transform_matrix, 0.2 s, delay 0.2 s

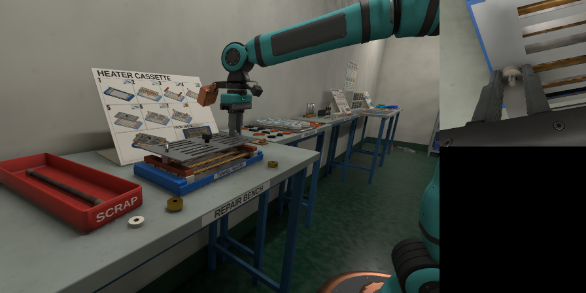R 491 342 85, -1 -1 -100, -46 89 0, 23. Camera -136 673 217, 89 -39 -25, -40 -92 3
matrix: -0.887 -0.461 -0.007 0.491 -0.461 0.887 -0.005 0.342 0.009 -0.002 -1.000 0.085; gripper: 0.023

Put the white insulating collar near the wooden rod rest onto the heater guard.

matrix: -0.887 -0.461 -0.004 0.491 -0.461 0.887 0.003 0.344 0.002 0.005 -1.000 0.096; gripper: 0.043
